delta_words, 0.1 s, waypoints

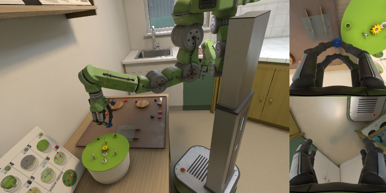R 473 561 1284, 0 100 0, -71 0 -70, 126, tips 18 -74 147, 18 74 147, -18 74 147, -18 -74 147. L -257 469 610, 0 100 1, -29 0 -96, 17, tips 18 13 147, 18 -19 147, -18 -6 146, -18 5 146. Base. Camera 647, -6 49 87, 99 12 0

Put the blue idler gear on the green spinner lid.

R right 0i500500500m500500500r500500500 L left 1 up 7 near 28 cw 10 close 15t500490496i500515495m500512495r500488495 B500500500
